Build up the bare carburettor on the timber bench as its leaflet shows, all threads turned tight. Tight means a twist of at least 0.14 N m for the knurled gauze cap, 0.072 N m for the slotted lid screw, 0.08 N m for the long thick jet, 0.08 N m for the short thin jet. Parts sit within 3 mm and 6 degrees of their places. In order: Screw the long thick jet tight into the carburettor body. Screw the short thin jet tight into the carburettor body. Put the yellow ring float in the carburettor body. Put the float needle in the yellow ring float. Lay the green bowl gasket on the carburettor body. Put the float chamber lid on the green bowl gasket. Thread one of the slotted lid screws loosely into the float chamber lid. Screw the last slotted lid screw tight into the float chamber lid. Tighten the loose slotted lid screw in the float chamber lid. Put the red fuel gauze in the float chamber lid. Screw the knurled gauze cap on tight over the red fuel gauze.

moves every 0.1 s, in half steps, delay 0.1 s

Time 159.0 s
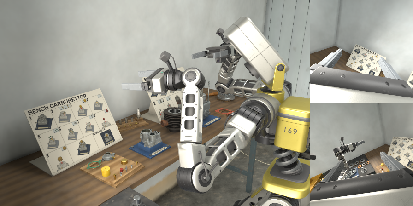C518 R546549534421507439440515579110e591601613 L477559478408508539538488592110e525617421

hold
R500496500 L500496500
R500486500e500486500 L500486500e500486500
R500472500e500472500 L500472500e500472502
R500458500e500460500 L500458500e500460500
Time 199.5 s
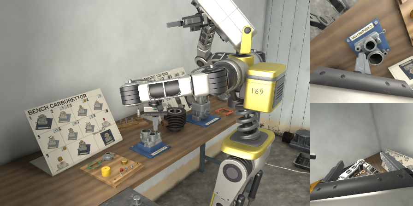C518 R520517554421507439441515579110e564570633 L496644562499600501400499494000e476577494

L500510496
L500496496
L500480496
L500466500
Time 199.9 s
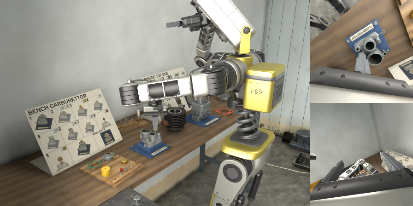C518 R519517554421507439441515579110e564570633 L496642561500600500400500494000e476576493

L500464502
L500476500
L500488500
L500494500
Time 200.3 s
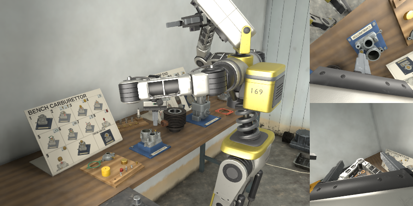C518 R519517554421507439441515579110e564569633 L496637561500600500400500494000e475573493

hold
hold
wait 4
L498502502
hold
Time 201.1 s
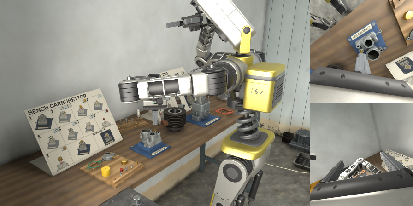C518 R519517554421507439441515579110e564570633 L496637561500600500400500495000e475573493

hold
hold
L500490500500500500522
L500478496500496500500
L493480483500472500500
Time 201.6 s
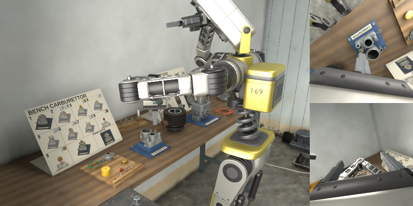C518 R519517554421507439441515579110e564570633 L496636562500600500400500495002e475573493

L485490467500444500500
L480496453500418500500
L477498446500400500500
L475500442500394500500
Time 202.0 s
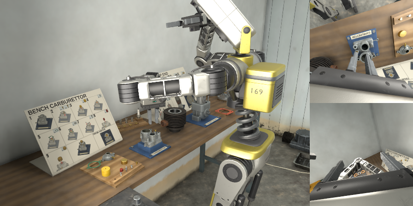C518 R519517554421507439441515579110e564570633 L493633555500600500410500457022e475572485

L475502440500392500500e513496435
L475500440500392500500e515490437
L477500440500394500500
L475500440500394498500
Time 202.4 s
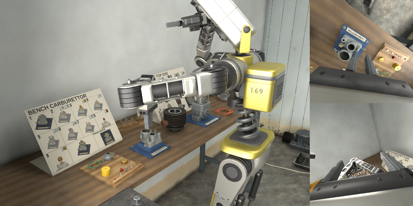C518 R519518554421507439441515579110e564570633 L487633540500600501479500402022e479571467

L475500442498392498500
L475502442498392500500
L475502442500392500500
L475502442500392500500
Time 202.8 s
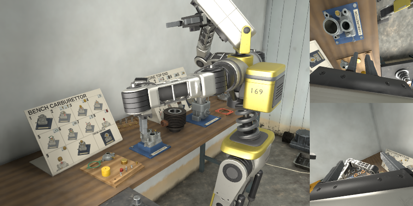C518 R519517554421507439441515579110e564570633 L482633529500600500549500413022e483570457

L477504444500392500500
L480514451500394500500
L483528461498394500500
L488542471498392500500
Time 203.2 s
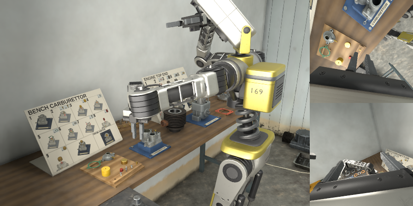C518 R520517554421507439441515579110e564570633 L477634517500600501597500476022e490569446

L492554481500394500500
L495562490500398502500e496504504
L498564498500406502500e491508513
L500548500500432500500
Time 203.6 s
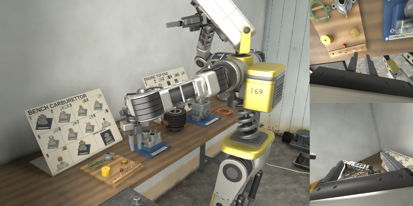C518 R519517554421507439441515579110e564570633 L475646512500600500585500553022e491571445

L502532500500458500500
L500514500500480500500
L500504500500494500500
hold
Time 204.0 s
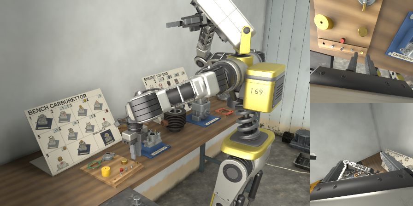C518 R519517554421507439441515579110e564570633 L475653512500600500560500580022e490573447

hold
hold
hold
L502512500
L502522500
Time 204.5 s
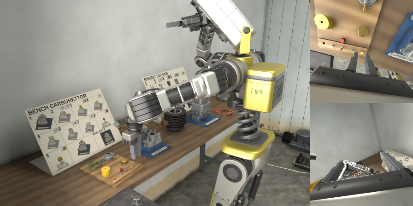C518 R519517554421507439441515579110e564570633 L475654512500600500560500580022e490573446

L502528500
L500528500
L500520500
L500512500
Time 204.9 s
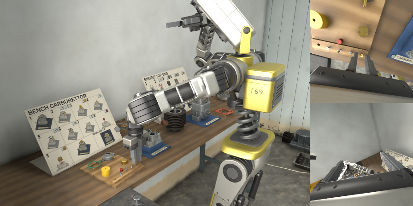C518 R519517554421507439441515579110e564570633 L475660512500600500560500580022e490574448

hold
L500502500
hold
hold
L500500500500500500478
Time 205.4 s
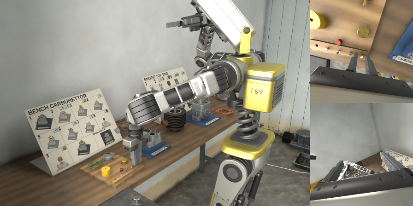C518 R519517554421507439441515579110e564570633 L475661512500600500560500580022e489575448

hold
hold
hold
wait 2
L500488500
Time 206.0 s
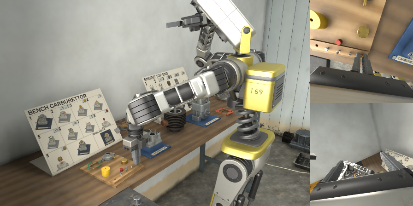C518 R519517554421507439441515579110e564570633 L475661512500600500560500580008e489575448

L502472500500496500500
L502448502500480500500
L505428510500462500500
L517416533500438500500
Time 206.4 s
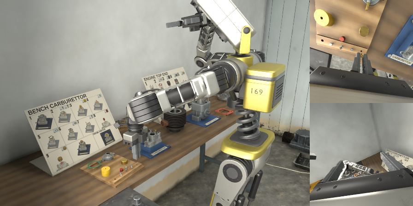C518 R519517554421507439441515579110e564570633 L476652513500600500551500586008e490573447

L529416560500418500500
L543442585500414498500
L553472602500416498500e449514592
L555492610500420500500e451520610
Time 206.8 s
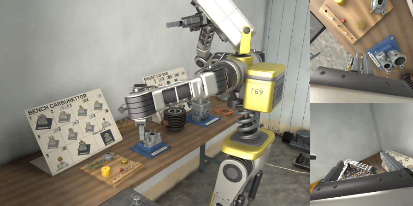C518 R520517554421507439441515579110e564570633 L483637527500600500495500600008e486572453

L555498610500422500500e462526618
L555502604500426500500e474526619
L550502594500434500500e483518606
L533512563502456500500e496520571
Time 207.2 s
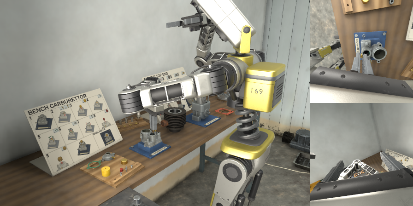C518 R519517554421507439441515579110e564570633 L496637553500600499438500578008e476578484

L517520531502476500500e500516530
L507516509
hold
hold
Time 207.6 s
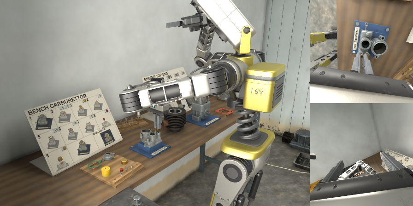C518 R519517554421507439441515579110e564570633 L499640557500600500430500571008e477580489

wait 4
L500502500
L500506498
L500510498
L500512498
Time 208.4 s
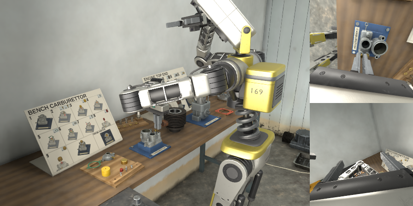C518 R519517554421507439441515579110e564570633 L499640557500600500430500571008e477581488

L500510500
L500500500
hold
hold
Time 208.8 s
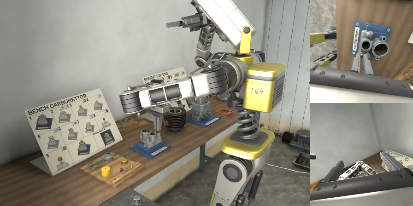C518 R520517554421507439441515579110e564570633 L499642557500600500430500571008e477581488

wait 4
L500498500
L500496500
hold
L498500502
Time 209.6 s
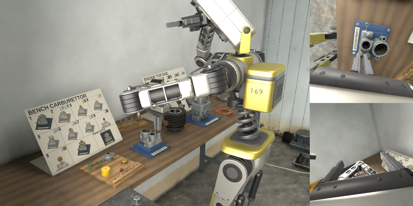C518 R519517554421507439441515579110e564570633 L499641557500600500430500571008e477581488

hold
hold
hold
L502500500
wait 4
L500504500
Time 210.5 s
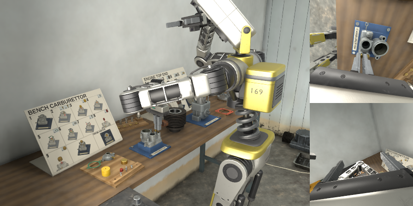C518 R519517554421507439441515579110e564570633 L499641557500600500430500571008e477581488

L500506500
L500506500
L500508500
L500500500
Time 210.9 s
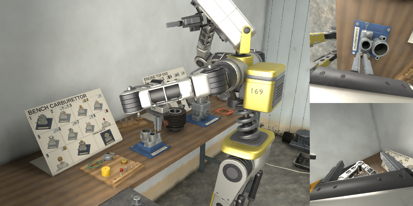C518 R520517554421507439441515579110e564570633 L499642557500600500430500571008e477581488

hold
hold
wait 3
L500498500
hold
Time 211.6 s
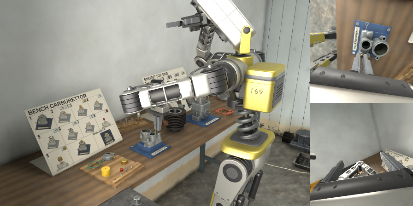C518 R519517554421507439441515579110e564570633 L499642557500600500430500571008e477581488

L498498500
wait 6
L502500502
L506500505
hold
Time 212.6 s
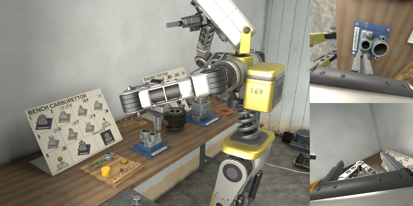C518 R519517554421507439441515579110e564570633 L499641557500600500430500571008e477581488

hold
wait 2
L500502500
L500504500
L500506500
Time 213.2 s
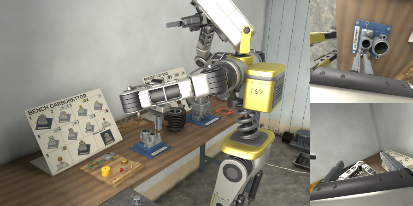C518 R519517554421507439441515579110e564570633 L499641558500600500430500571008e477582489

L500506500
L500508500
L500500500
hold
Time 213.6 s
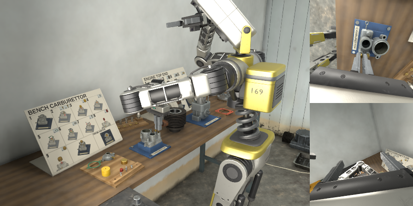C518 R520517554421507439441515579110e564570633 L499642558500600500430500571008e477582489

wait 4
L500498500
hold
L502498500
hold
